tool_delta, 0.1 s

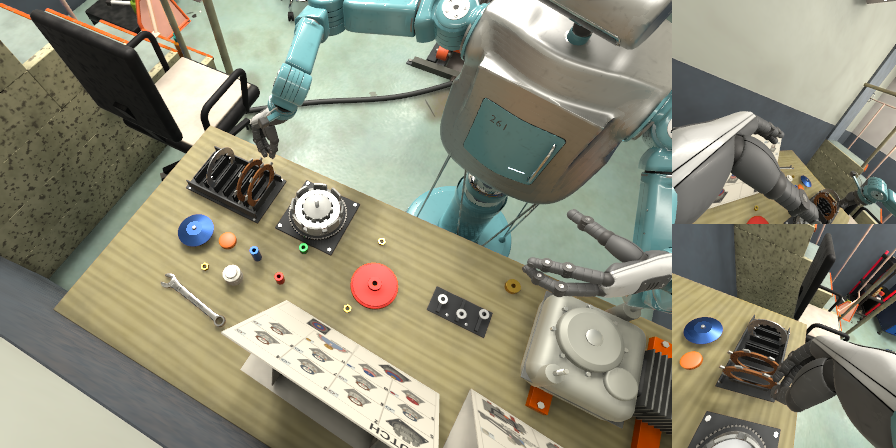R -171 798 596, 4 92 -38, -70 30 65, 3, tips 16 40 123, 24 58 124, 6 57 124. L 313 513 227, -70 26 67, 70 7 71, 96, tips 15 12 123, 21 -106 124, 4 -106 125. Base. Camera 977, -1 90 44, 100 1 0

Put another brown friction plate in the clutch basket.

R514521495489502484508t499494502i500502501m500503501 L500500500 B500500500
